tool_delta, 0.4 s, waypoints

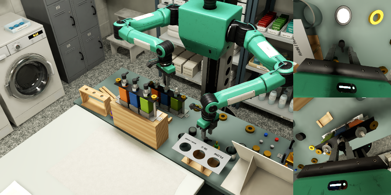R 39 982 1268, 1 100 -2, -54 2 84, 20. L 224 1114 996, 0 100 -1, 77 0 64, 38. Base. Camera 1162, -5 65 76, 100 7 0

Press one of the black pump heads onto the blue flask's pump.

R499501520499499500490 L500499501500500500500 B500500500
